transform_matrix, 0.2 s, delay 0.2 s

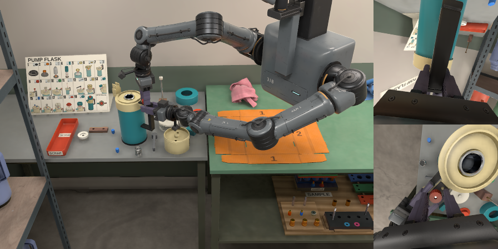R 484 -417 985, 0 0 -100, -27 -96 0, 37. L 485 -415 950, 37 -93 -9, 93 37 0, 29. Base. Camera 1207 895 1876, -48 -67 -57, -80 60 -3
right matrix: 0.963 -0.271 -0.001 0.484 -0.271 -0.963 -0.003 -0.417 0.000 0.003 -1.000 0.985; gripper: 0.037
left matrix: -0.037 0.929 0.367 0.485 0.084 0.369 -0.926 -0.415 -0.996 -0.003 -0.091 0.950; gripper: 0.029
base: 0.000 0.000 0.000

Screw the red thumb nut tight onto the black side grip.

right matrix: 0.917 -0.400 0.000 0.484 -0.400 -0.917 -0.003 -0.417 0.001 0.002 -1.000 0.985; gripper: 0.018
left matrix: -0.031 0.928 0.372 0.486 0.078 0.374 -0.924 -0.415 -0.996 0.001 -0.084 0.951; gripper: 0.020
